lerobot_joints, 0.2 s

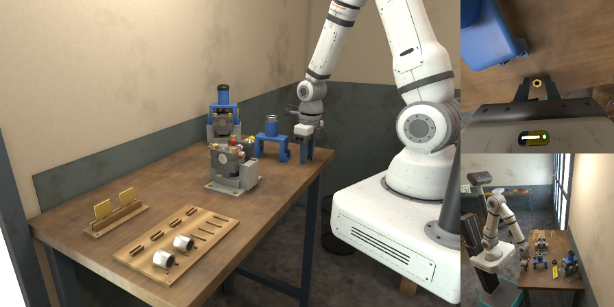R joints -2 20 138 -1 21 -11, 405 9 14, 0 0 -100, 23 -97 0, 32. Torso joints 484. Base. Camera -253 770 407, 77 -53 -36, -57 -82 -2
{"j1.pos": -1.7, "j2.pos": 20.1, "j3.pos": 138.2, "j4.pos": -0.5, "j5.pos": 21.5, "j6.pos": -11.2, "grip.pos": 29, "t1.pos": 484.4, "forward.pos": 0.0, "left.pos": 0.0, "turn_left.pos": 0.0}

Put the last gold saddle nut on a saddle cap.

{"j1.pos": -1.7, "j2.pos": 20.0, "j3.pos": 138.2, "j4.pos": -0.5, "j5.pos": 21.7, "j6.pos": -11.2, "grip.pos": 0, "t1.pos": 484.4, "forward.pos": 0.2, "left.pos": 0.0, "turn_left.pos": 0.0}
